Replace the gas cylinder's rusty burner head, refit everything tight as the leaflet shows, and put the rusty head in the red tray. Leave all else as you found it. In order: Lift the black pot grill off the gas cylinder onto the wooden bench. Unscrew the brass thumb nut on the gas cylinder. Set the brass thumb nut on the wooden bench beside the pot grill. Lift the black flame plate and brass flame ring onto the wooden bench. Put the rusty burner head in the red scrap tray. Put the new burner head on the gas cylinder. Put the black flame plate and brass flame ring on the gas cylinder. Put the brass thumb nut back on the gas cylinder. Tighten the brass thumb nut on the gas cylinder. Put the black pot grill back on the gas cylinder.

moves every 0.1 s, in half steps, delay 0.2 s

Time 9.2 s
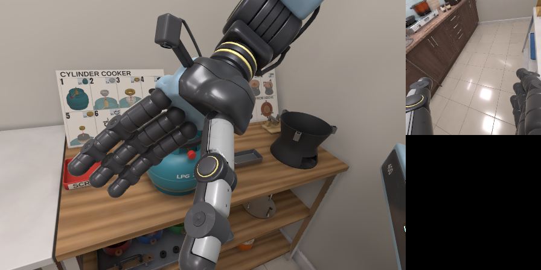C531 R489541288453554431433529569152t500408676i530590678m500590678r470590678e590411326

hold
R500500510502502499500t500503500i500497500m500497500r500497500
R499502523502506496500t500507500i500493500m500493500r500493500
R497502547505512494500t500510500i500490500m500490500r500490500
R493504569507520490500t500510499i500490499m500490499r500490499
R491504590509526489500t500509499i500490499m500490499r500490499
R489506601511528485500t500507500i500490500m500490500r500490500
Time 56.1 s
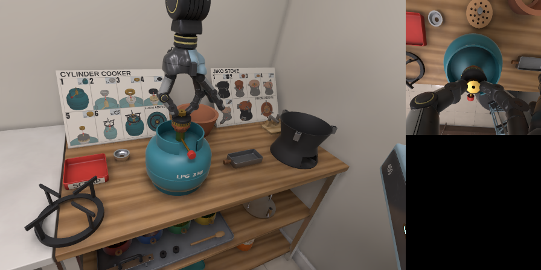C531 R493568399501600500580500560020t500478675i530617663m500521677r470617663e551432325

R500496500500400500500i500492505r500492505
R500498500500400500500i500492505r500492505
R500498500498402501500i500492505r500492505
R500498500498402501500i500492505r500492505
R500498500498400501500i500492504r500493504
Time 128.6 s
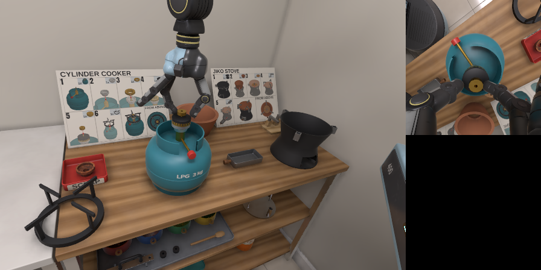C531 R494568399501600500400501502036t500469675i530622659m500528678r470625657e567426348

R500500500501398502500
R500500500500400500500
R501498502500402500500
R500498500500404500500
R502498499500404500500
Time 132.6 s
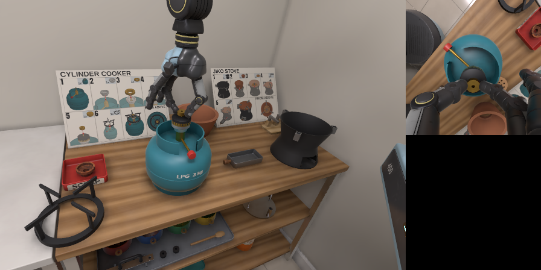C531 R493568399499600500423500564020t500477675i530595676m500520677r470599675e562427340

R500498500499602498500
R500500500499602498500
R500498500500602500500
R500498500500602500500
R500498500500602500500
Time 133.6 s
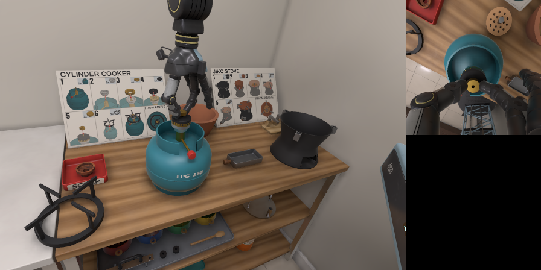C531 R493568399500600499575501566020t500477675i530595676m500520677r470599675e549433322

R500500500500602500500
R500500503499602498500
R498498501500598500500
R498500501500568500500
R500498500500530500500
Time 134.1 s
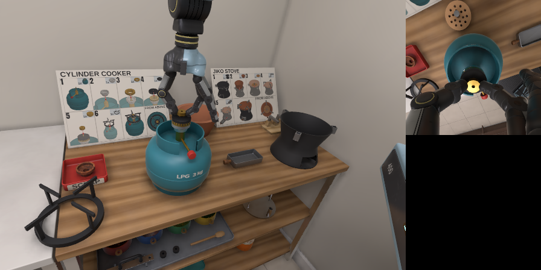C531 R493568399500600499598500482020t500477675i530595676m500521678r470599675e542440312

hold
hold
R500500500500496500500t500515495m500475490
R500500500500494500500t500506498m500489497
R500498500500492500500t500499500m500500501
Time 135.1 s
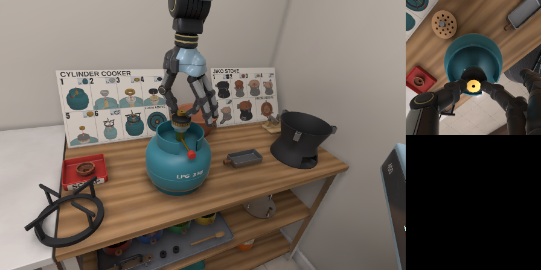C531 R493568399500600500594500466025t500475676i530595676m500523678r470599675e541440312

R501498502501400502500t500493500i500518490m500506500r500514491
R500500500500398500500t500496501i500520488r500518488
R500498500500398500500i500518488m500502500r500516488
R500500500498398501500i500513490r500512490
R502498499498398501500i500509493m500499500r500508494
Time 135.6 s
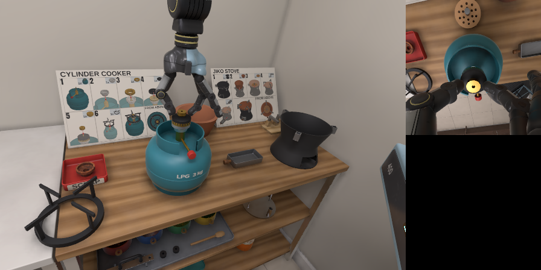C531 R493568399500600500589500546037t500469676i530615665m500529678r470616664e548434320

R500500500501400502500
R500500500501400502500
R502500499500398500500i500501499r500501499
R500498500498398501500
R500498500498398501500e521490532
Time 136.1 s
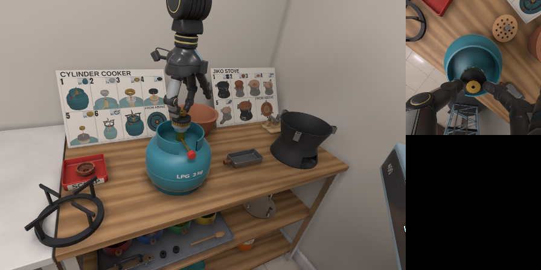C531 R493568399500600500527500596036t500469676i530624657m500529678r470624657e555430330

R500498500500400500500
R500500500501400502500
R500500500500398500500
R503500500500398500500
R500500500498400501500
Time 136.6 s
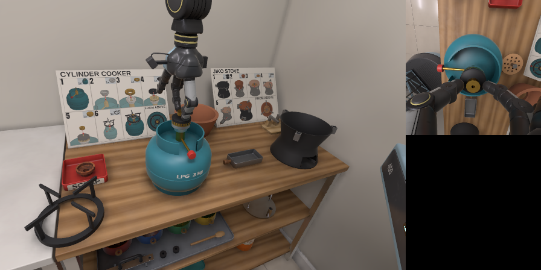C531 R493568399500600500441500581036t500469676i530625657m500528678r470625657e561427339

R500500500498400501500
R501498502500398500500
R500500500501398502500
R500500500501400502500
R501500502500400500500
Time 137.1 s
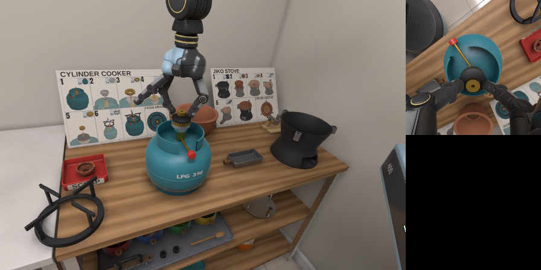C531 R493568399500600500400500502036t500469676i530625657m500528678r470625657e567426347

R500500500500398500500
R500500500500398500500e515500528
R500500500500400500500
R500500500500400500500
R500500500500398500500
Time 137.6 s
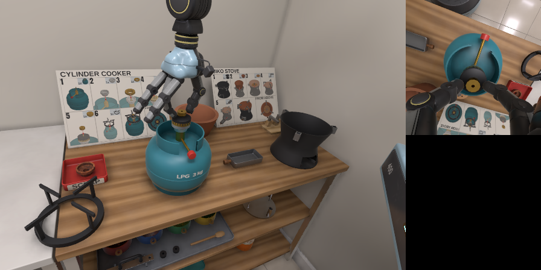C531 R493568399500600500437500423036t500469676i530625657m500528678r470625657e571426355

R501500502500398500500
R500500500500400500500
R500500500498400501500
R500500500498398501500
R501500502501402502500
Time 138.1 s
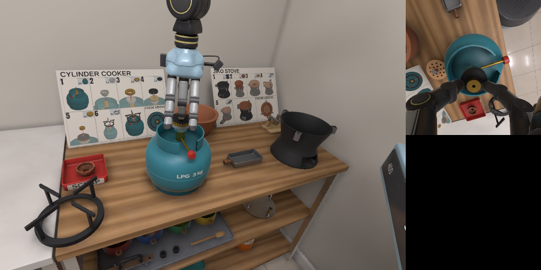C531 R493568399500600500522500402036t500469676i530625657m500528678r470625657e576427364

R500500500501432502500e512504516
R500500497500470500500
hold
R500500500
Rt500501500m500499500
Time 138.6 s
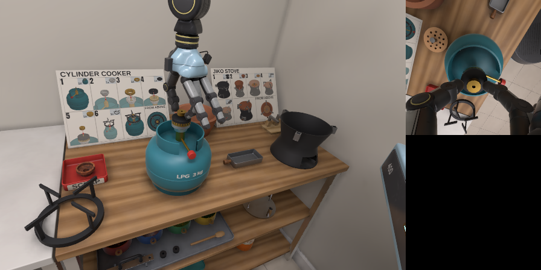C531 R493568399500600500572500431036t500469676i530625657m500528678r470625657e579428368

R500498500500504500500t500505500m500496500
R500498500500506500500m500492500
R500498500500506500500t500505500m500495500
R500500500500506500500t500505500m500495500
R500500500500508500500t500505500m500501500
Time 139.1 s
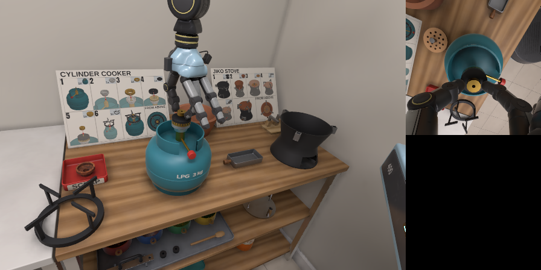C531 R493568399500600500570500429028t500473676i530625657m500524678r470625657e579428368

R500500500500510500500t500504499i500499501m500493498r500499501
R500500500500538500500t500508497i500494505m500485495r500494505
R500500500500574500500t500512495i500493506m500478492r500493506
R500500500500596500500t500513495i500493506m500477491r500492506
R500500500500602500500t500514494i500492506m500476490r500492506
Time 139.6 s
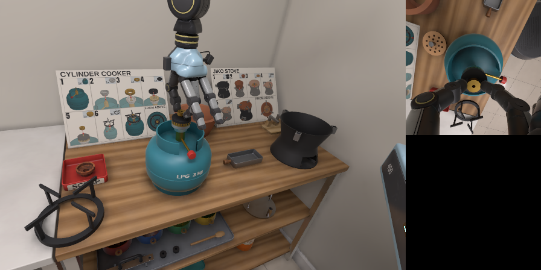C531 R493568399500600500554500416023t500477676i530622660m500522678r470622659e578427365

R498500501500602500500t500517493i500492506m500472488r500492506
R498498501500602500500i500492506r500492505
R498498501500602500500i500492505r500492505
R498498501500602500500i500492505r500492505
R498498501500600500500r500492505
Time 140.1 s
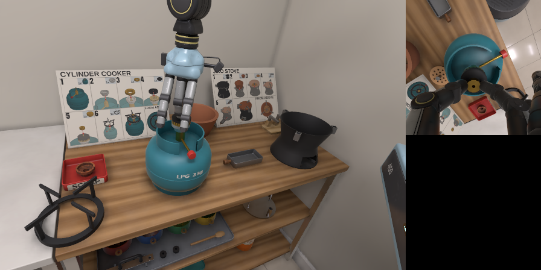C531 R493568399500600500468500405021t500477675i530611668m500521678r470609668e573426357

R498498501500600500500i500494503r500492504
R498498501499602498500r500492504e476500463
R498498501499602498500i500496502r500494503
R498500501500602500500i500495502
R498500501502600499500
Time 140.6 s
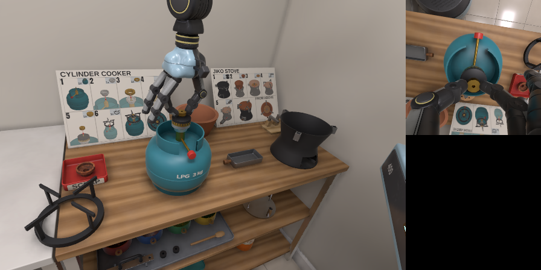C531 R493568399500600499403500476021t500477675i530600674m500521678r470597675e567426349

R498498501502600499500
R498500501500602500500i500498501
R500498500500602500500
R500498500500602500500
R498500501499602498500
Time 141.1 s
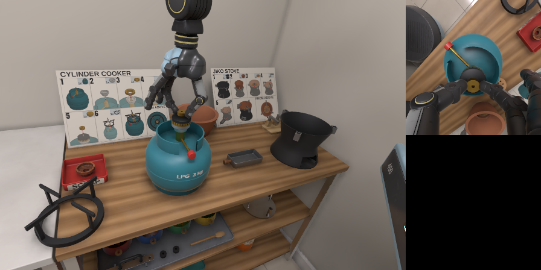C531 R493568399499600500416500554021t500477675i530596676m500520678r470595676e562427341

R500498500500602500500e473510463
R500500500500600500500
R500500500500600500500
R500500500499602498500
R498500501499602498500
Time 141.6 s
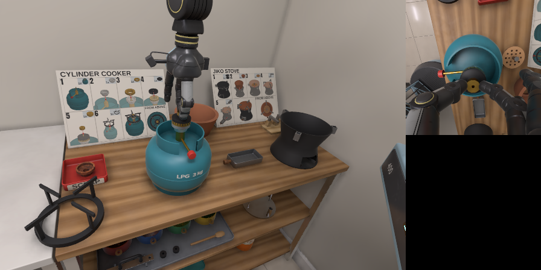C531 R493568399499600500490500600021t500477675i530595676m500520678r470595676e556429332

R500500500500602500500
R500500500500602500500
R500500500500602500500e470522458
R498500501499600498500
R498500501500600497500
